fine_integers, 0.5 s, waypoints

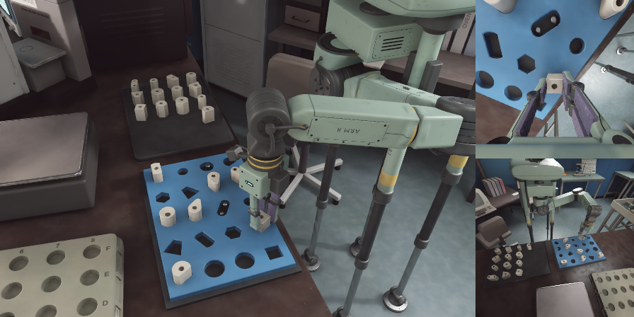R 539 288 50, 0 -1 -100, -86 -51 0, 26. Base. Camera 753 801 659, -23 -73 -64, -95 31 0
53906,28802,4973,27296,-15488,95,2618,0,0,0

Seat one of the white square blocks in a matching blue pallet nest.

53890,28795,4772,27317,-15491,128,4118,4,-8,-1
